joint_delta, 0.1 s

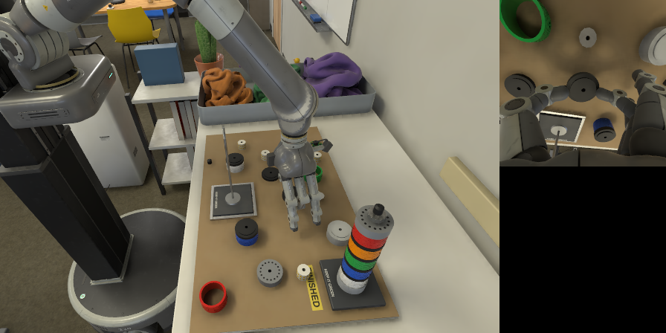R joints 23 59 1 80 -17 47 50, 655 -254 51, 1 -4 -100, 16 -99 4, 45, tips 0 -36 158, 30 95 176, 0 33 160, -30 96 176. Torso joints 844. Base. Camera 520 -766 626, 4 75 -67, 99 -10 -5

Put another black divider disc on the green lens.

R503490533503458514448485t500507498i500499500m500488495r500499500 B500500500
